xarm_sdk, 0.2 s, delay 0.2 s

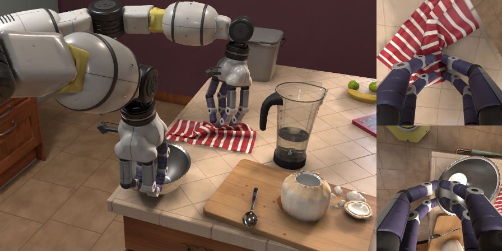R 642 25 78, 5 20 -98, 26 94 21, 0, tips 30 -10 231, 29 13 232, -29 15 233, -29 -7 230. L 888 498 30, -14 -9 -99, -50 86 -1, 13, tips 30 16 234, 29 -22 234, -29 -18 234, -29 22 234. Camera 722 -990 816, 2 88 -48, 100 -1 2
right.set_servo_cartesian([641.8, 25.3, 77.8, 168.0, 0.0, 164.8])
right.set_gripper_position(0)
right.move_thumb(29.7, -10.4, 231.3)
right.move_index(29.5, 13.4, 232.2)
right.move_middle(-29.5, 15.5, 233.2)
right.move_ring(-29.5, -7.4, 230.2)
left.set_servo_cartesian([887.9, 497.8, 29.9, -179.6, -9.7, -149.8])
left.set_gripper_position(54)
left.move_thumb(29.6, 16.0, 234.5)
left.move_index(29.5, -22.4, 234.2)
left.move_middle(-29.5, -18.1, 234.4)
left.move_ring(-29.5, 22.4, 234.5)

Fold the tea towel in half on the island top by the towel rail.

right.set_servo_cartesian([642.1, 25.6, 76.7, 168.0, 0.0, 164.8])
right.move_thumb(28.0, 9.0, 222.0)
right.move_index(31.5, -21.6, 212.2)
right.move_middle(-27.5, -24.5, 209.2)
right.move_ring(-27.5, 18.6, 218.2)
left.set_servo_cartesian([890.1, 493.5, 28.8, -179.5, -9.8, -149.8])
left.set_gripper_position(0)
left.move_thumb(29.6, 7.8, 234.5)
left.move_index(29.5, -16.0, 234.2)
left.move_middle(-29.5, -10.2, 234.5)
left.move_ring(-29.5, 14.7, 234.5)
